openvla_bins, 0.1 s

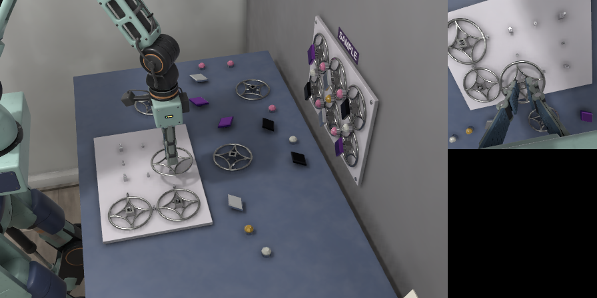R -127 11 1379, 2 74 67, -24 -65 72, 18. Base. Camera 1010, -1 -74 -67

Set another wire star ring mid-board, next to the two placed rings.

128 130 130 128 128 128 24 128 128 128
